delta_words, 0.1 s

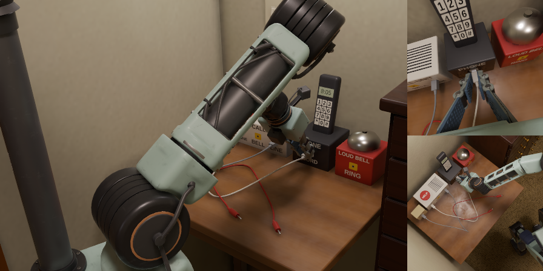R 211 644 1137, 41 80 45, 74 0 -67, 14. Camera 707, -3 46 89, 100 7 0

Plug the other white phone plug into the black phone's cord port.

R right 5 away 6 tipaway 0 close 6
